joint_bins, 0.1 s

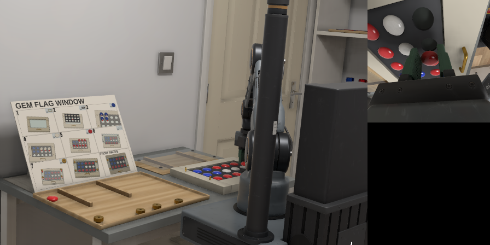R joints 44 35 97 0 49 46, 407 -335 67, -1 0 -100, -100 -1 1, 31. Torso joints 471. Base. Camera -876 1196 561, 72 -67 -18, -67 -74 7

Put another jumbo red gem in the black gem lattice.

128 128 128 128 128 128 71 128 128 128 128
